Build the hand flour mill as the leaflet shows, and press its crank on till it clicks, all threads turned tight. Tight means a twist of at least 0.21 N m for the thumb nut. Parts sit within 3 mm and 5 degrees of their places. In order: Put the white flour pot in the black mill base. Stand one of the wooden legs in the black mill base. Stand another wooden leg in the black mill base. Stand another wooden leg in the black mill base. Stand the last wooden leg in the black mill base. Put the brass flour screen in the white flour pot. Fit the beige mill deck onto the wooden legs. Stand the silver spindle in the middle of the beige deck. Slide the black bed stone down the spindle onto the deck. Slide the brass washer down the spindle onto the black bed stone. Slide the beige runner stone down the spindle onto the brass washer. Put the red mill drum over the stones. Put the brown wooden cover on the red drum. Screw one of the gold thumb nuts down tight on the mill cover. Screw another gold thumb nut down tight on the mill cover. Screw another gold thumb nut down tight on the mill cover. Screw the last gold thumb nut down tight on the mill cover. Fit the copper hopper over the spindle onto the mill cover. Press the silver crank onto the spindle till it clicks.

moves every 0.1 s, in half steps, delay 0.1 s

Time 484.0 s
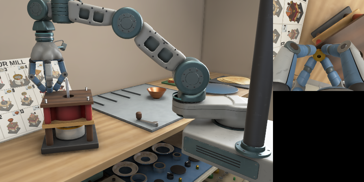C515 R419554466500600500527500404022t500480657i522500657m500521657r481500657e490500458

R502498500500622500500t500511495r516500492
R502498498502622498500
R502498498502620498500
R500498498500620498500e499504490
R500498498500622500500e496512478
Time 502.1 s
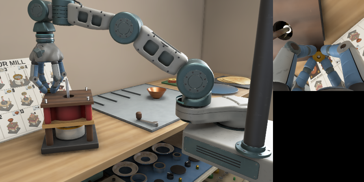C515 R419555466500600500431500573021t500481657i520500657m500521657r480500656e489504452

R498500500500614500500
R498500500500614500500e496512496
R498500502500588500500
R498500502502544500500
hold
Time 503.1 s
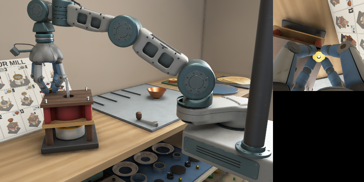C515 R419555466500600500532500595021t500481657i520500657m500521657r480500656e488506452

R500500502500572500500i470501482m501469481r528501483
R500500502500574500500m501469480r528501483
R500500502500574500500i471501482m502469481r528501483e494512498
R500500502500574500500i471501482m502469481r528501483
R500500500500574500500i471501482m502469481r528501483
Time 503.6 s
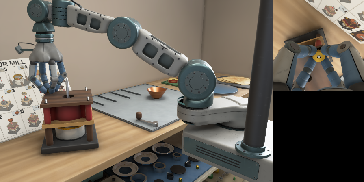C515 R419556466500600500582500558020t500482657i520500657m500521657r480500656e487508451

R500500500500558500500i471501482m502469481r528501483
R500500500500530500500i471501482m502469481r528501483
Ri471501482m502469481r528501483
Ri471501482m502469481r528501483
Ri471501482m502469481r528501483
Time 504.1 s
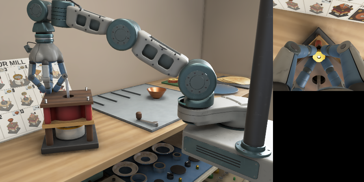C515 R419556466500600500597500523021t500482657i520500657m500521657r480500656e487508451

Rt500511495i484501492m501483492r515501493
Rt500499500i499500500m500501500r499500500
Rt500498500i502500500m500502500r498500500
Rt500496500i504500500m500504500r496500500
Rt500493500i507500500m500506500r493500500
Rt500492500i507500500m500507500r492500500
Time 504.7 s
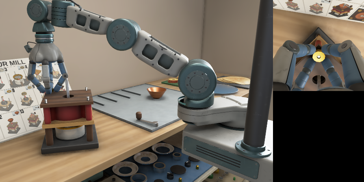C515 R419555466500600500598500522027t500478657i523500657m500524657r477500657e487508451

Ri504500500m500507500r496500500
Rt500498500m500506500
Rm500505501r501500501
hold
Rm500502501r500500501
R500500502
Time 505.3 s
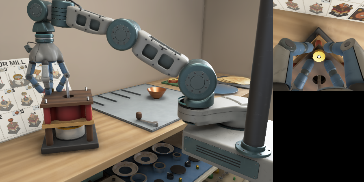C515 R419555466500600500598500521042t500471657i528500657m500532657r472500657e487508451

Rm500500501
R502488502m500499500
R502464500m500498500
R514440505500498500500m500496499
R535430515500494500500
R558446528500486500500
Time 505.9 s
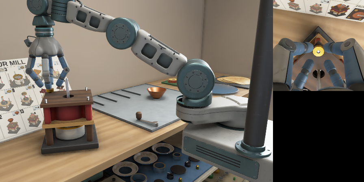C515 R420548466500600500598500522041t500471657i528500657m500531658r471500658e487507453

R575484541500478500500m500499500
R586514554500474500500
R592526561500472500500
R592528563500470500500
R590528563500470498500e568458505
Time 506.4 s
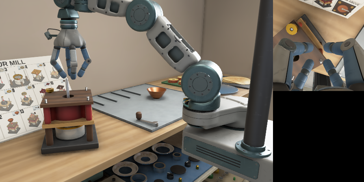C515 R440545478499600500592500540038t500471657i528500657m500529657r471500658e505493450

R590528565500470500500e560464506
R592528567500470500500
R592528563500470498500
R590528563500472498500
R590528565500472498500
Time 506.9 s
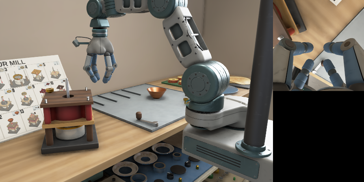C515 R464553495500600500576501564038t500472657i528500657m500529657r471500658e521484451

R592528563502472500500
R590528561502470500500
R590528563500470498500
R590528565500470498500
R590528563500470498500e518504525
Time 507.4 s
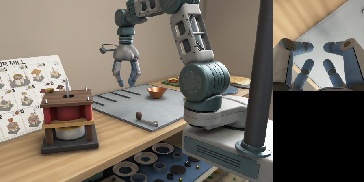C515 R488561512500600500557500582038t500472657i528500657m500529657r471500658e530481455

R588528560500470500500e518506531
R588530562500470500500e518508535
R590528565500470498500e515506539
R592528563502472498500e517512541
R590528563502472500500e519510545
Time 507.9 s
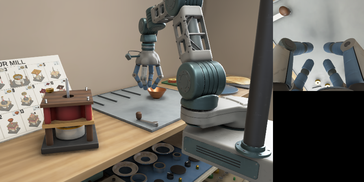C515 R512568529500600499532501595038t500472657i528500657m500529657r471500658e535483464

R590528563500470500500e518510553
R588528564500470500500e520514556
R588530562500470498500e522522556
R590528561502470498500
R590528563502470500500
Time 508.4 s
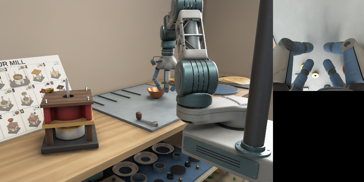C515 R536576546500600499505501600038t500472657i528500657m500529657r471500658e540487479

R588528562500472500500
R582526558500474500500
R571522549502476498500
R553518538502482498500
R534512522502490500500
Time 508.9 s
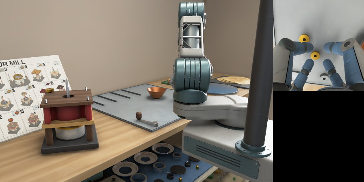C515 R559583562500600500479500598038t500472657i528500657m500529657r471500658e548493495

R515504509500496500500
hold
hold
R498500500
hold
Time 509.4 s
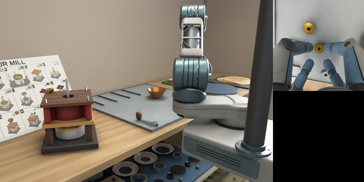C515 R563585565500600500475500597038t500472657i528500657m500529657r471500658e550494499

R500502500
R500518502
R500538502
R498546502
R498544500
R500526500
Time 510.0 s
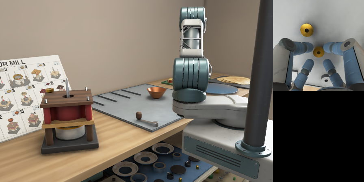C515 R563591565500600499475500597038t500472657i528500657m500529657r471500658e550497501

R500510500
hold
Rt500504500i496500500m500496500r505500500
Ri495500500
Rt500504500m500495500r505500500
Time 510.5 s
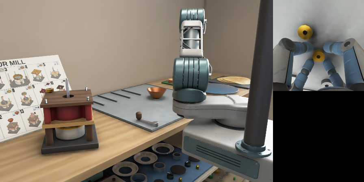C515 R563594565500600500475500597037t500472657i528500657m500528657r472500658e550498502

Rt500504500i495500500m500495500r506500499
Rt500504500i495500500m500495500
Rt500504500i495500500m500495500r506500499
Rt500504500i495500500m500495500r506500500
Rt500500501i499500500m500499500r501500500
